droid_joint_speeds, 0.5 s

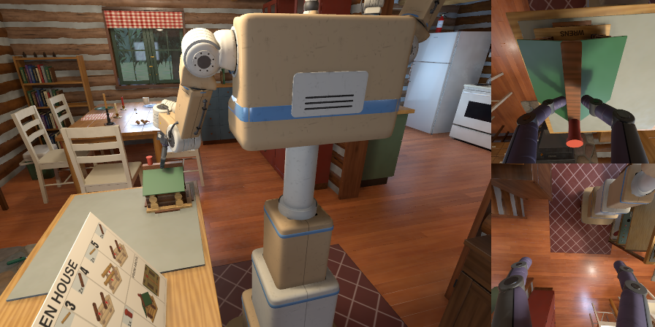R joints -3 146 20 118 -64 53 53, 284 -377 559, 0 0 -100, 0 100 0, 126, tips 0 -74 146, 0 74 147. L joints 22 11 18 82 -45 -106 22, 405 443 181, 0 25 -97, -100 1 0, 22, tips 0 21 145, 0 -18 145. Torso joints 761. Base. Camera -702 347 635, 89 -22 -40, -24 -97 -1

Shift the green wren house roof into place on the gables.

[0.00, 0.00, 0.00, 0.00, 0.00, 0.00, 0.00, 0.00, 0.000, 0.000, 0.000, 0.000, 0.000, 0.000, 0.00, 0.01, -0.02, -0.02, 0.01, 0.02, 0.01, 0.84, 0.000, -0.010, 0.000, 0.000, 0.014, 0.001, 0.000, 0.000, 0.000, 0.000]
